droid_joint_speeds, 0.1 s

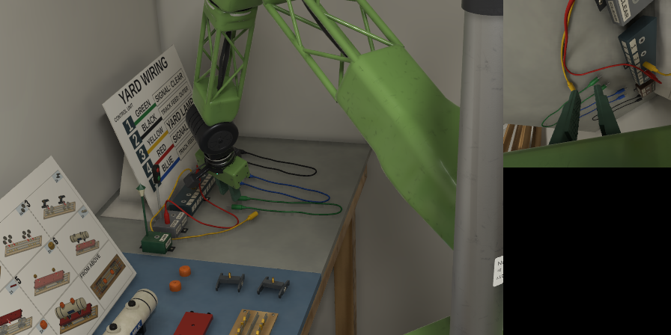R joints -5 53 104 -82 18 -28, 941 6 68, 35 -28 -90, 89 39 23, 24. Torso joints 816. Base. Camera -586 689 945, 81 -39 -44, -46 -88 -7

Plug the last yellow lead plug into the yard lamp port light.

[-0.13, 0.09, 0.04, -0.10, 0.49, -0.46, 0.77, 0.000, 0.000, 0.000, 0.00]
